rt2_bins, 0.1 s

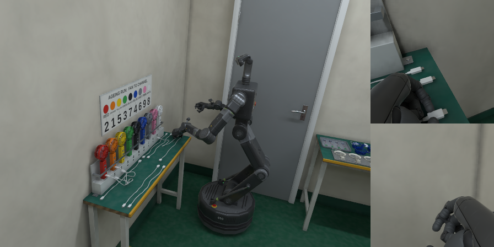R 438 -247 161, 67 33 -67, 66 -67 34, 12, tips 17 28 106, 18 66 108, 7 44 74, -10 40 66, -21 39 60. L 495 66 -3, -1 -49 -87, -100 1 0, 2, tips 18 -34 105, 19 -58 107, 6 -44 73, -10 -40 65, -21 -39 59. Base. Camera -199 2122 1023, 27 -88 -38, -94 -32 7

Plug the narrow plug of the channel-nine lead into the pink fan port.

0 128 128 128 128 128 128 224 128 128 128 128 128 128 128 128 128 128 128 128 128 128 128 128 128 128 128 128 128 255 128 126 127 128 129 128 128 128 127 128 128 127 128 128 127 128 128 128
